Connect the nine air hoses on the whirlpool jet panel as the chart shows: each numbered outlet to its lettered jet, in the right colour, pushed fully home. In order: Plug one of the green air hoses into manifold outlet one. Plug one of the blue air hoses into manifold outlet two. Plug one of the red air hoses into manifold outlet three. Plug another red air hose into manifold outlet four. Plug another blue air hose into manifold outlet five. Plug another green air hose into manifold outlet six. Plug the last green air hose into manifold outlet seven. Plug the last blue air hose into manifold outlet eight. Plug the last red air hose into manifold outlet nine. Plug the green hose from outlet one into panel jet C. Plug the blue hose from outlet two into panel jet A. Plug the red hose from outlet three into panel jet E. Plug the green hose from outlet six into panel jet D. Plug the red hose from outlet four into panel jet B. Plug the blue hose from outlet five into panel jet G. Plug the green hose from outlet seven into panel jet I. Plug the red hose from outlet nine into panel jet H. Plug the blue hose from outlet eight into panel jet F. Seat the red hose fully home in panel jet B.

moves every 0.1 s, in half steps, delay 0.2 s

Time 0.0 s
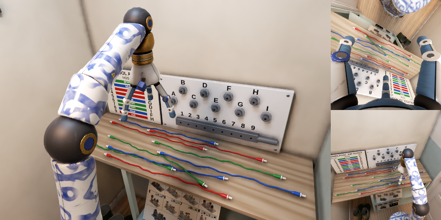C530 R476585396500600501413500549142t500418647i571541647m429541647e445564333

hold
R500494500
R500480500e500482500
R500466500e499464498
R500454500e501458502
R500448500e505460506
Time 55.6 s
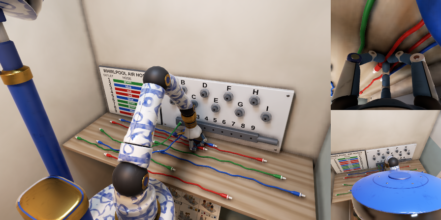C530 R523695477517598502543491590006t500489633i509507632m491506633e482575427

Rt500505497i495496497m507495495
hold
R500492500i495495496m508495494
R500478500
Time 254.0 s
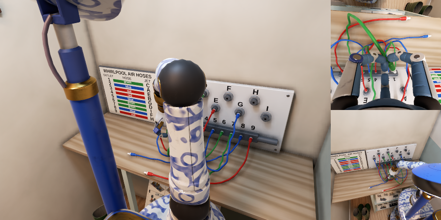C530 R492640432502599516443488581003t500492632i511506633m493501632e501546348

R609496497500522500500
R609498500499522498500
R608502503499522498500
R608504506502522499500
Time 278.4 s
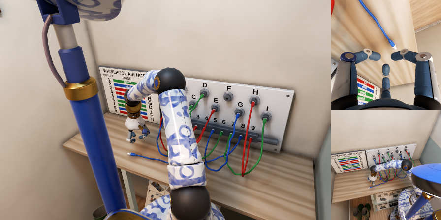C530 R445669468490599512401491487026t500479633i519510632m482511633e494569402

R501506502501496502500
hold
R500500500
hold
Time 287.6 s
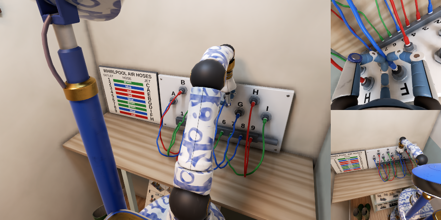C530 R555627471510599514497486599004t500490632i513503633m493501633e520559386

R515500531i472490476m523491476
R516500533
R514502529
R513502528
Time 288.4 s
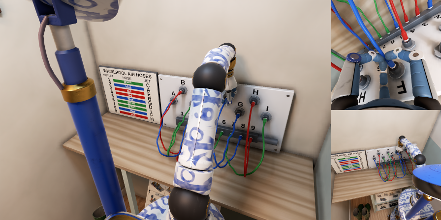C530 R557627475510599514497487599006t500488632i514499632m494496631e523563392

hold
hold
hold
hold
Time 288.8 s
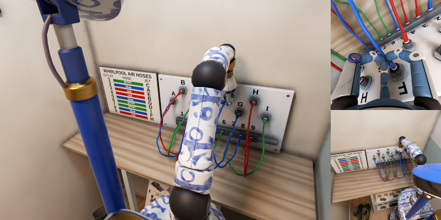C530 R557628473510599514497486599004t500490632i514500632m494498632e522561389

Ri472491477m522491477
Rt500512490i478495484m515495484
R502500503t500499497i492503495m500503495
Rt500490500i503509500m488510500
Rt500488501i504511501m486511502
Rt500488503i504512502m486512504
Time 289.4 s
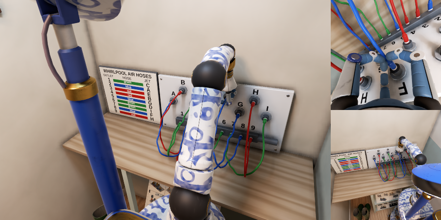C530 R557628473510599514497486599004t500490631i514501631m494499631e522561389

Rt500495501i503505501m493509502
Rt500499500i501501500m499503501
Rt500502500i500499500
Rm502498500
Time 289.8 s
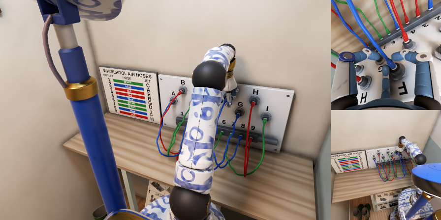C530 R557628474510599514497486599030t500477633i518512633m480512633e522561389

Rt500501500i500499500
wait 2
R495488496
R487474492
R465462493499500498500
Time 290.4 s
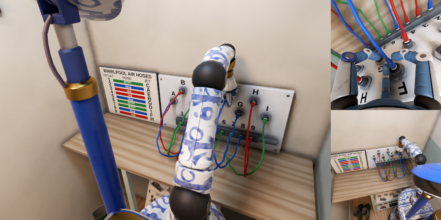C530 R557628474510599514497486599026t500479633i518511633m482511633e522561389

R444458501498498497500
R421466520
R404478535498496497500
R400492543496496495500
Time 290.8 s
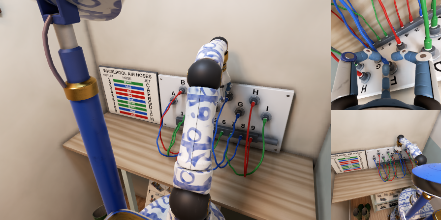C530 R547619473511598514496487599026t500479633i518511633m482511633e518559387

R402500546498496497500
R414508542499496496500
R431514535
R456516522499498498500
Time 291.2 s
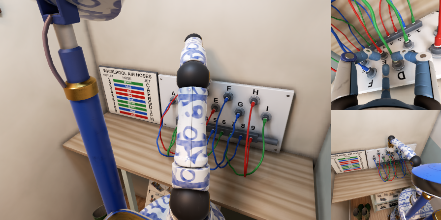C530 R525618483514598512493489599026t500479633i518511633m482511633e511562393

R478516511
R494510505
hold
hold
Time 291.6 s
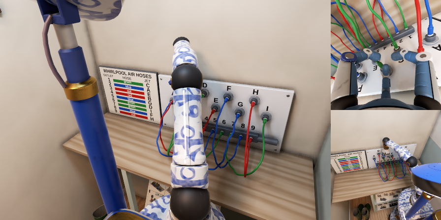C530 R517621487515598511492490599026t500479633i518511633m482511633e507565399

hold
B500506500
B500517500
B499527500
B499533500
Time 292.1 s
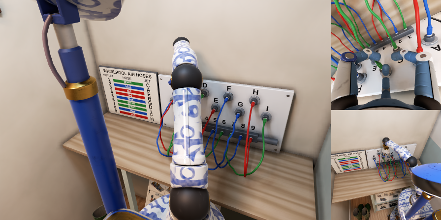C530 R516621488515598512492489599026t500479633i518511633m482511633e506565399

B500533500
B500527500
B499518500
hold
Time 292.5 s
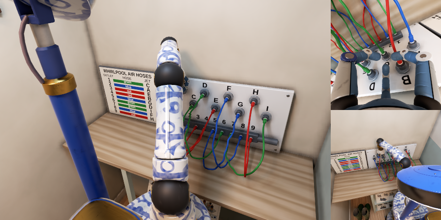C530 R503621495515598512491490599026t500479633i518511633m482511633e494565406

hold
hold
hold
hold
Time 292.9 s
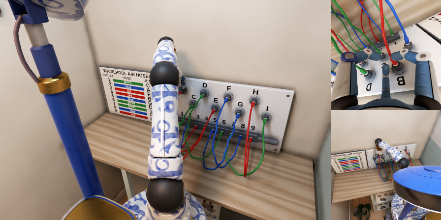C530 R501621496515598512492490599026t500479633i518511633m482511633e490565408

hold
hold
hold
R502508503t500503500i498498500m502499500
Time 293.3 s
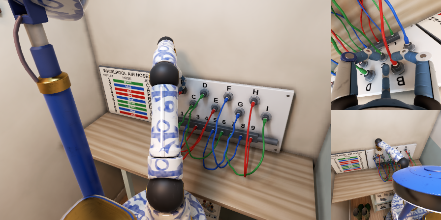C530 R500621496515598512492490599026t500479633i518511633m482511633e490565408

R504516509502502499500t500502498i496498498m504498498
R505524514503502498500t500501500i498499500m502499500
R503528515t500502499i497498498m504498498
R504524512503500498500t500505498i493496496m507496496
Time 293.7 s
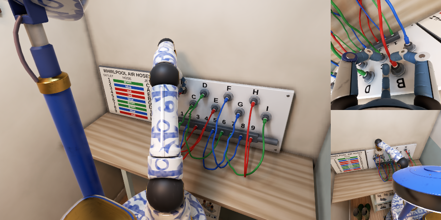C530 R501624497515598512492489599021t500481632i516509632m484509632e490566408

R505518511t500501500i499500500m501500500
R502510506t500499501i502501502m497502502
Rm495505505
Ri503502502m495505505
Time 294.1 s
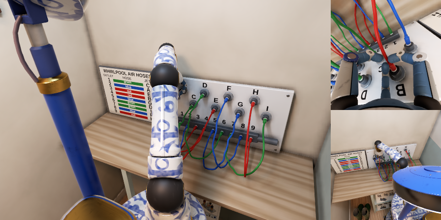C530 R502629500517598514492487599013t500483631i513507630m488505629e490567410

Rt500502501i498499501m500504504
Rt500505500i496498500m503501502
Rt500505500m504501501
Rt500505500i495497500m504500501
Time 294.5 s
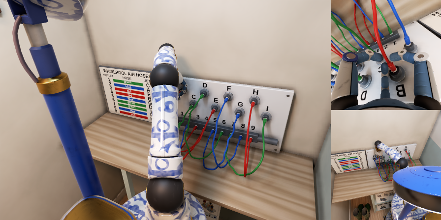C530 R502629500517598514492487599017t500483633i515509633m486505631e490567410

Rt500504500m505500501
Rt500505500i495497500
Rt500503499i499499499m506500500
Rt500500499m507500499
Rm507499499
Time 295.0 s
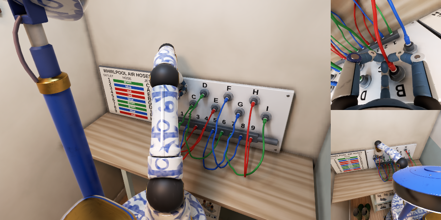C530 R502629500517598514492487599009t500488634i511507634m488504633e490568410

Rm507499499
Rm507499499
Rt500503498i496499497m505501497
Rt500507496i491496494m510498493
Rt500510493i486493490m514495488
Rt500510493i485492489m515495488
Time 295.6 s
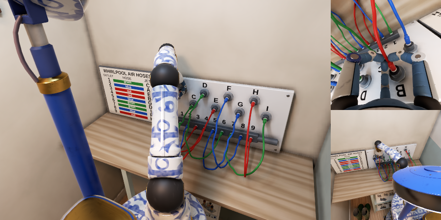C530 R502629500517598514492487599007t500488633i513506633m491501634e490568410

Ri486492490
hold
R500498500500502500500
Rt500508495
R500500500500500500500
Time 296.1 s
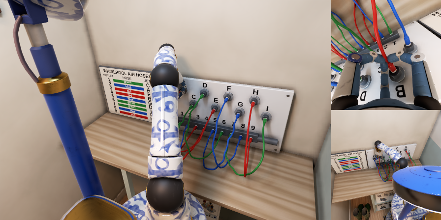C530 R502629500517598514493487599004t500491631i511506632m492500632e490568410

Rt500510493i484491488m517495487
R500498500500498500500t500515488i477487479m523491478
R500494500t500516487i476486478m524490477
R500492497500498500500
R502494499500496500500t500515489i478487480m522492479
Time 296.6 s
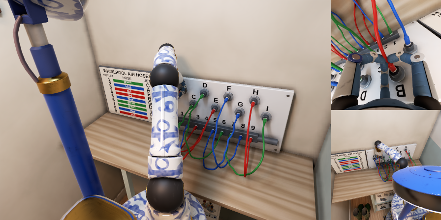C530 R502629500517598514492487599002t500491630i510506631m493499631e490567410

R507496510t500512492i481489485m519493484
R510498520t500514490i479488482m521492481
R516498528t500516488i477487479m523492478
R520500535t500517487i476487478m524492477
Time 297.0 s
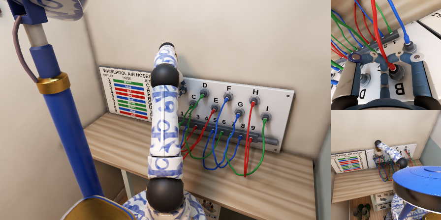C530 R502628501516598514490487599003t500491631i511506631m493499631e490568410

R518502532
hold
R508504511
R502504499
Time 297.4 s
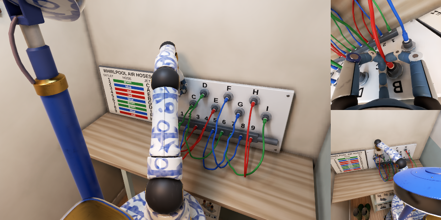C530 R503627503516598514491487599005t500488631i511501631m493494630e491572414

R502504499
hold
Rt500519486
hold
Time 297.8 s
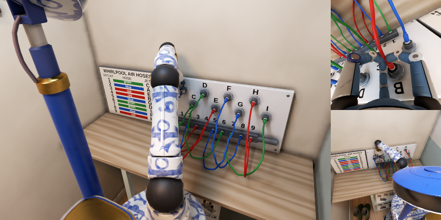C530 R503628502517597515491487599004t500489631i511502631m493496631e491569411

Rt500518486i477490479m523493477
Rt500512491i483494486m516497485
Rt500500498i496502496m501505496
Rt500491501i506507501m489512501
Rt500489502i507509502m487514502
Rt500490502i506509502m487515504
R500500500t500496500i504504501m493511502
Rt500500499i501500500m498504501
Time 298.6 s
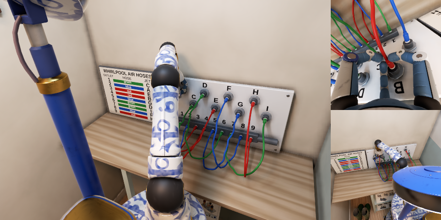C530 R503628502517597515491487599012t500484632i514506631m489500629e491569412

Rt500501500m501501500
Rm502499500
Rm502499500
Rt500501500m502499500
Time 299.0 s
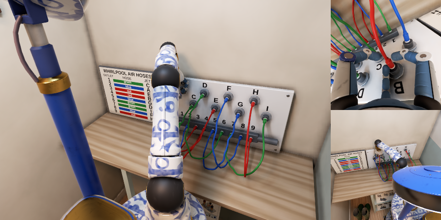C530 R503628502517598514491487599028t500478633i518511633m480512633e491569412

Rm502499500
Rm502499500
Rm502499500
R498500501
Rm502500499
R497500500
hold
Rm503500499
hold
R498492497t500494500i505503500m498503499
R493482490t500489500i510506500m492507499
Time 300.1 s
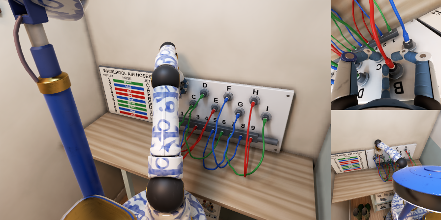C530 R503628502517598514491487599026t500479633i518510633m481510633e491569412

R490464475t500486505i514508507m485511506
R488446459t500486510i514508511m484510511
R485436439m490505509
R484434420m496501505
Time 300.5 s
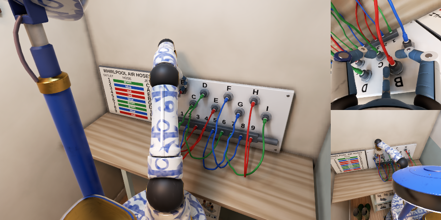C530 R502622499517598515491487599051t500467636i529517636m471518636e490567409

R482438407t500498502
R483446401
R482462404t500499500
R480480414t500499500
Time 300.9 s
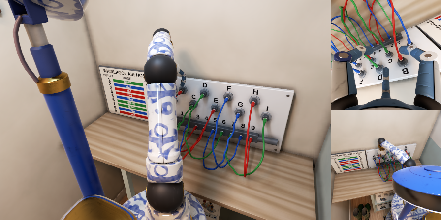C530 R498608480517597515490486599066t500460644i536521643m464521643e488555392

R481492432
R487500458
R492504479
R497502492
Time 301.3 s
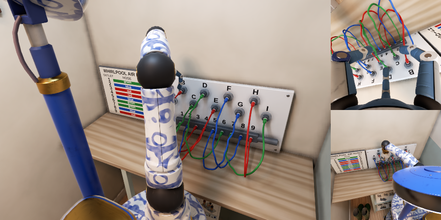C530 R494604464517597515490486599067t500459644i536521643m464521644e487548374

R499500498
hold
hold
hold
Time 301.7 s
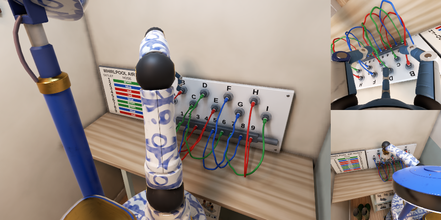C530 R493605462517598515490487599067t500459644i536521643m464521644e486548371

hold
hold
hold
hold
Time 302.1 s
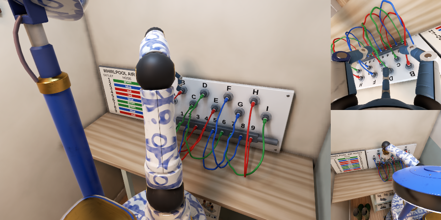C530 R493605462517598514490487599067t500459644i536521643m464521644e486548372

hold
hold
hold
hold
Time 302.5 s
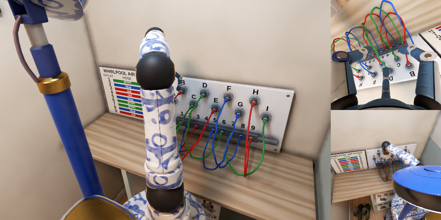C530 R493605462517598514490487599067t500459644i536521643m464521644e486548372

done
